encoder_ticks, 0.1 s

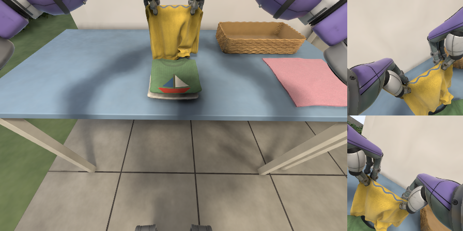R joints 128 25 -65 74 52 -66 44, 746 -62 205, 32 18 -93, 94 9 34, 1, tips 16 34 125, 22 50 126, 2 50 124, -13 47 121. L joints 131 25 -71 73 55 -63 46, 747 59 205, 31 -17 -93, -94 10 -33, 2, tips 16 -35 125, 22 -52 126, 5 -52 126, -13 -48 122. Torso joints 250. Base. Head 0 52. Camera 207 0 324, 62 0 -79, 0 -100 0
3503,2328,1305,2890,2641,1298,2547,1,16,34,125,22,50,126,2,50,124,-13,47,121,3542,2333,1237,2882,2677,1326,2570,2,16,-35,125,22,-52,126,5,-52,126,-13,-48,122,250,0,0,2048,2047,2639

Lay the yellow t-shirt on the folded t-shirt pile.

3489,2360,1309,2972,2628,1270,2587,0,20,71,107,19,27,114,4,41,120,-13,47,121,3528,2372,1243,2975,2656,1303,2622,0,20,-72,106,18,-29,115,5,-42,120,-12,-47,122,250,0,0,2048,2047,2640
